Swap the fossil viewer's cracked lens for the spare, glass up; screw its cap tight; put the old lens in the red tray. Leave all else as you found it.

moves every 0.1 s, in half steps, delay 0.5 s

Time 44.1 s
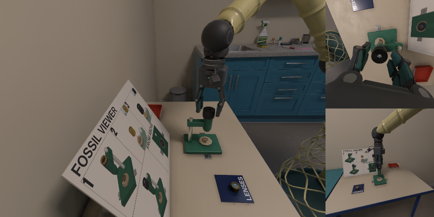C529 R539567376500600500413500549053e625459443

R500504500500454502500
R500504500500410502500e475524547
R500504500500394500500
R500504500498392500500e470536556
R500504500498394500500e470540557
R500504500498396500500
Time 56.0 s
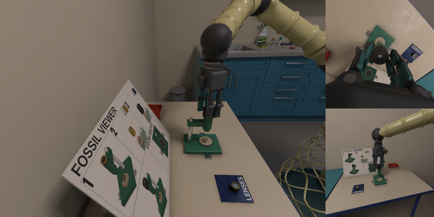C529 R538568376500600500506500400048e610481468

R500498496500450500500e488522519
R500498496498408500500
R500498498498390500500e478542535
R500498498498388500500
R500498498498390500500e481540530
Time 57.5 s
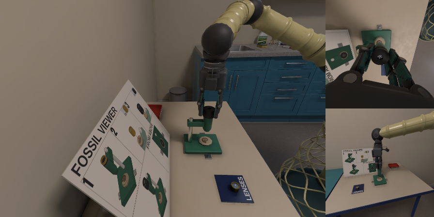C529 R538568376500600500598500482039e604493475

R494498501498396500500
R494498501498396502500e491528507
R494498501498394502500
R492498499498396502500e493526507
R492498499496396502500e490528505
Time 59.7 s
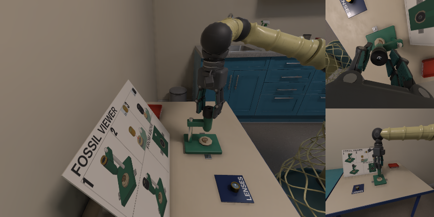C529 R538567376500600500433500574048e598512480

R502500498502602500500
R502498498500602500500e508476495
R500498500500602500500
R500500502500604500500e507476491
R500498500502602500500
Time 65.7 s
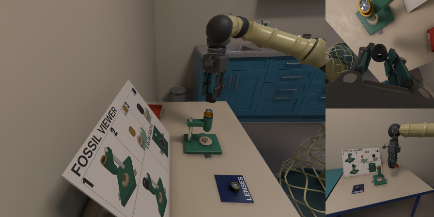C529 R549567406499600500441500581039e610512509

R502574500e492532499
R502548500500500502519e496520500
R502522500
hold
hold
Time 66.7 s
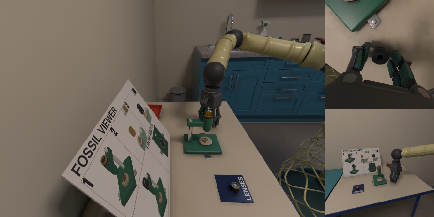C529 R550602410500600500447500585058e608527513

R500420496498506502500e511466505
R497398488493506513500e515464510
R492400481490508523500e520460514
R487398475487508530500e522458514
R487396469485508534500e522462516
R486398463484510536500e519464510
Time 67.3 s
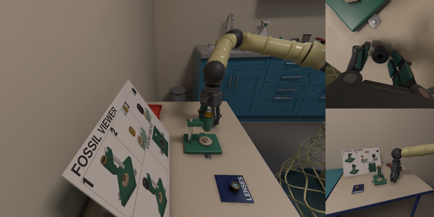C529 R550596410499600500448500585058e609523514

R481406456482510538496e514466503
R475426438482508536500e500474484
R469448421483506532492e484482463
R466476409487504526500e470490447
R466496409488504521500e466498441
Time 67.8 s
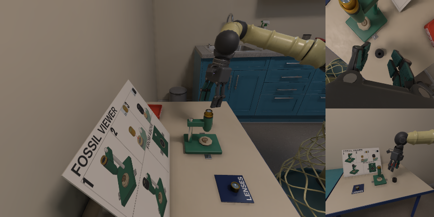C529 R547568403474596490455497589058e614512517

R475518432492504515500e471508455
R483534458493502509500
R492526481496500504500
R497510494498500502497
hold
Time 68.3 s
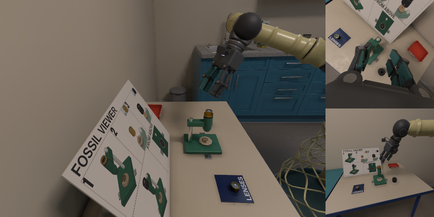C529 R539553383447582479462499592050e610508506

hold
R500502500
hold
hold
R500516502500500500495
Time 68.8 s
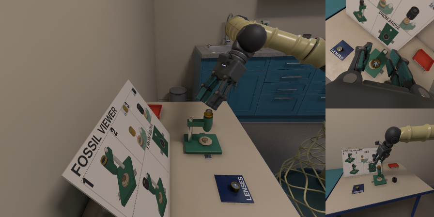C529 R536557375442578477463500593047e607510503

R500532502500500500491
R502530502
R502516500500500500462e496514498
R502506500
R500504500
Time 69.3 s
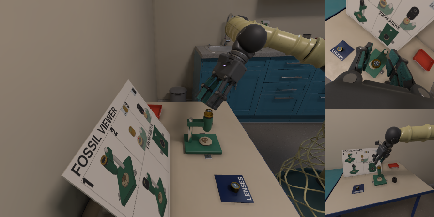C529 R536559375442578477463500593046e607510503

hold
hold
R500490498
R498476504
R493464529502504500500
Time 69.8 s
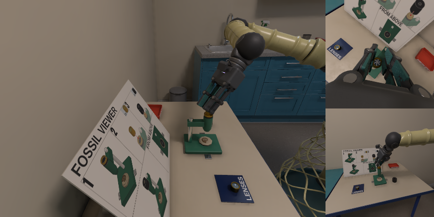C529 R536563376442578477463500593022e606513503

R488464558502510500500e522492536
R481484584500514498500e526508552
R476504599500518498500e530512559
R475512603500518500500e532512557
R477512605502518500500e534514557
R477512603502518500500e534516555
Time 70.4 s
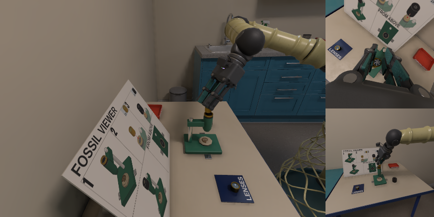C529 R535558380441578479465500594022e609510507

R475514603500520500500e534518553
R466516598500518500500e529518543
R456522593502516502500e522520534
R442530581502514502500e510522521
R431536568500510502500e499524508
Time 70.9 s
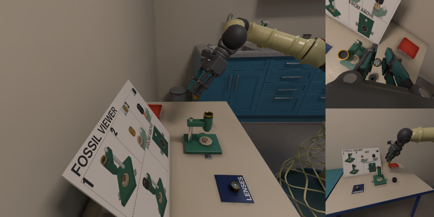C529 R529559408439579488481500598022e618514524

R419540551500508502500e487522493
R411544536e476522478
R408546522e469522469
R407546516e464526464
R405546514e461526458
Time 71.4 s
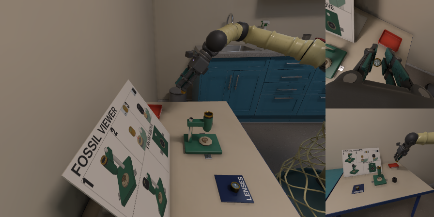C529 R516565433438578497496500600022e623520532

R409548512e461530456
R428552508
R454552505
R480532500
hold
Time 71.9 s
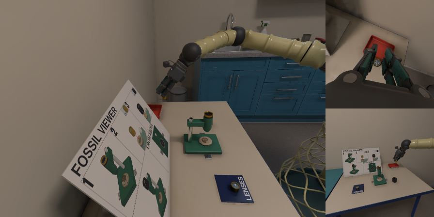C529 R491578443438579499498500600022e614527523

hold
hold
hold
hold
R500498498
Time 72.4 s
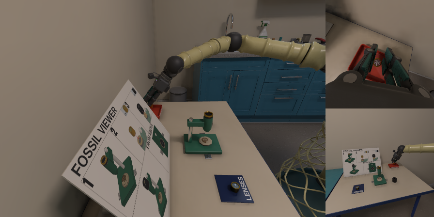C529 R477590445438578499498500600022e609532517

R500498496
hold
hold
hold
R502518500
R502536502e498520502
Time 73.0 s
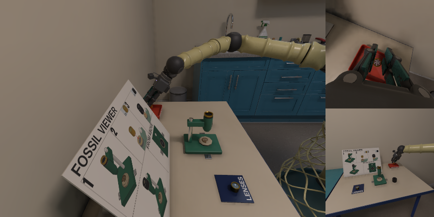C529 R477590444437578499498500600022e609531516

R502540502
R502532500498500500519
R502516498
hold
R500498500
hold
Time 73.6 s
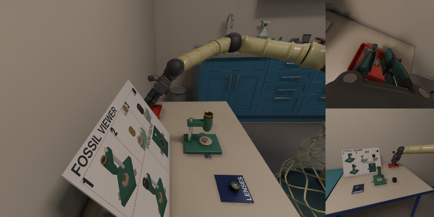C529 R478594444437578499498499600022e609533516

hold
hold
R510462499
R524428495e514470515
R547418491e523466526
R569436485e528472533
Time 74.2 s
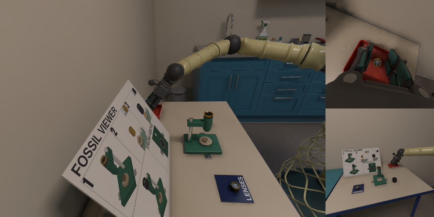C529 R478598445437578499498500600042e608535517

R584454479e532474537
R594464476e534478539
R600468473e532482535
R600470471502500498500e532482533
R597470464502498498500e522482520
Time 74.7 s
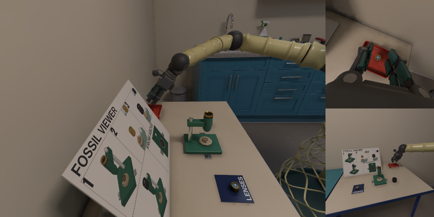C529 R487583443437578499498500600042e613528522

R591470452500496498500e515480510
R582468437500494498500e504478496
R570470424500492498500e492476483
R559472413502488496500e481474468
R548472406502486498500e473474459
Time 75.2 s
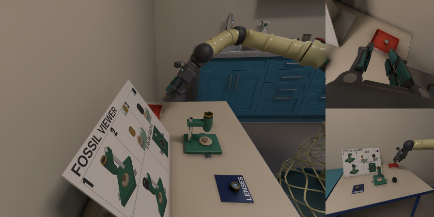C529 R514574435437577499497500600042e622523532

R544472403500486498500e471474451
R544472403500486498500e473474451
R540472403500486500500e470476447
R536476402498486500500e470478443
R527482399498484500500e467482435
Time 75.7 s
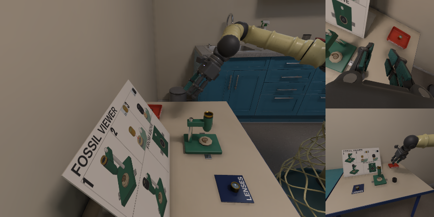C529 R531566417438578494490499599042e621518529

R519486395500484500503e464484429
R509494392500482500500e464488425
R503506391500482500510e464498423
R501524397498482500500e464508425
R502536401498482500513e466514429
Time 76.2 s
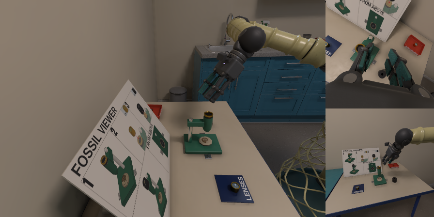C529 R542559387439578485475500597042e611510511

R506548407500484500500e467524431
R509560411500484500517e469532433
R509564413498484500500e471534437
R509564417498484500518e473536436
R511566418498484502500e475540438
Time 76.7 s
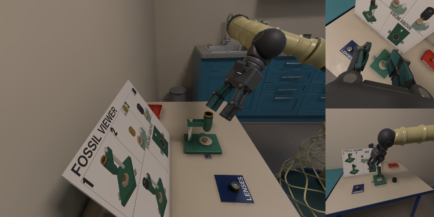C529 R543562358443578475460500592065e601509489

R508568423498486502508e480540440
R500564446498490500500e485536455
R495556470498494500500e489534475
R495534490e493524491
hold
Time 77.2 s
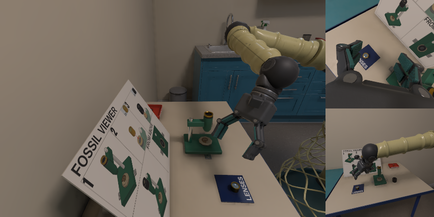C529 R546579334447578467447500585096e594519470

hold
R500500500
hold
hold
R500500502
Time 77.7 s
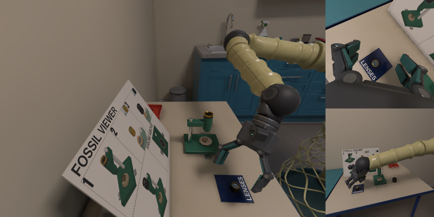C529 R545591326449578464442500582100e591525463

hold
hold
hold
R502520498500500500460
R506540497500500500460e495522494
R504538498500500500460e496522496
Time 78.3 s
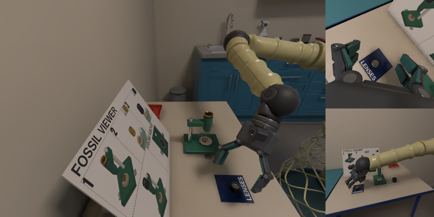C529 R545591326449578464442500582100e591525464

R502520500500500502460e498512498
R502508500500500500460
R502504500500500500460
R500500500500500500467
hold
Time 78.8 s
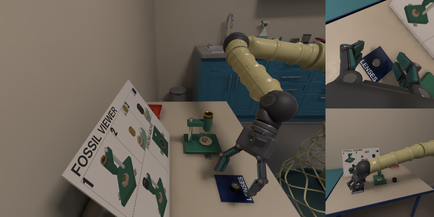C529 R546598325449578464442500582061e590529463

hold
R498462502e504480504
R497424506e509460511
R498406520502504500500e512452521
R494408535502508500500e515450531
R489410547500508500500e520446540
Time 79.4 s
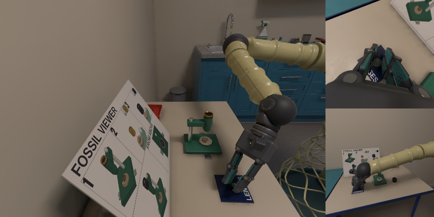C529 R546598326449578464442500582023e590529463

R490408553500510500500e523448544
R488410560500510500500e523456548
R486420562500510500500e523464548
R484438572502512500500e522476554
R483456584502512500500e525482562
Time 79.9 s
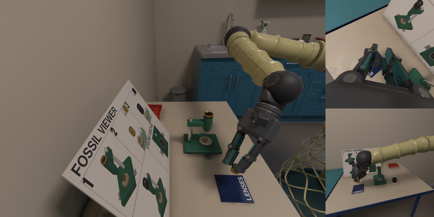C529 R545580330447578466445500583023e593520467

R481476590500510500500e525492570
R482490592500510500500e526502572
R481502590500510498500e525506568
R485510582502510500500e523512562
R490524555502506500500
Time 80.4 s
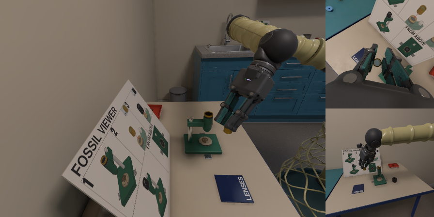C529 R541557350444578471454500589023e601508485

R495534527500504500500
R497524506500502500500
R500508500
R502500500
hold
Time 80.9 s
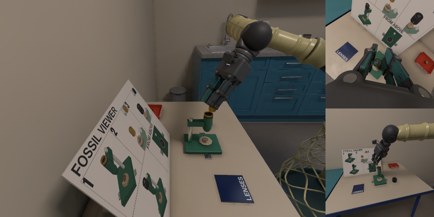C529 R537556374442578476462500593023e607510502

hold
R500504498
R502510498
R502514500
R500514500
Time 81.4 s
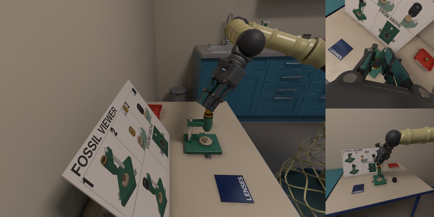C529 R536561376442578477463500593023e607511503

R500508500
hold
hold
R500504500502500500519
hold
